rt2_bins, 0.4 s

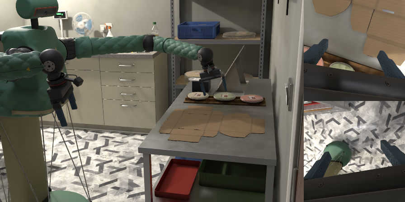R 570 -598 243, 9 22 -97, 17 -96 -20, 110. L 983 263 114, 26 1 -96, -96 -1 -26, 110. Base. Camera 1244 -1705 666, -29 91 -29, 95 29 -4

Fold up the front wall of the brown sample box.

0 171 140 89 139 119 151 0 128 128 128 128 128 128 0 128 128 128
